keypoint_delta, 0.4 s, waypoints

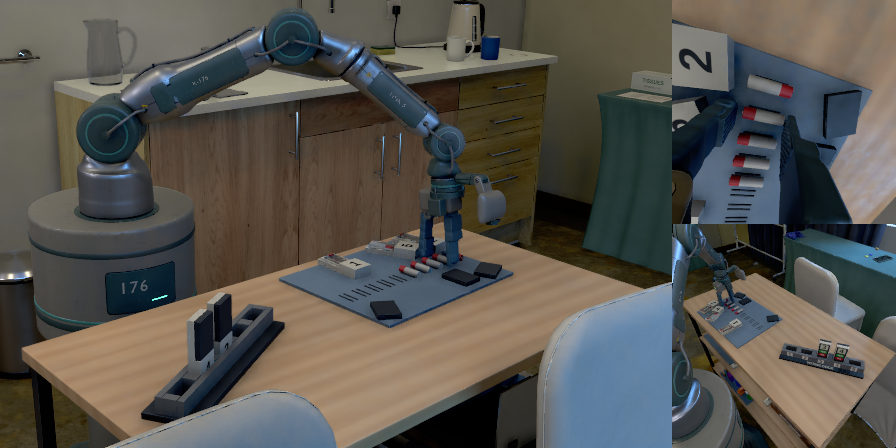R 260 670 1781, 11 99 -11, 70 -16 -70, 57. Base. Camera 697, 1 32 95, 100 -2 0

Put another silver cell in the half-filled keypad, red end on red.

R500500500508499493493502508 B500500500
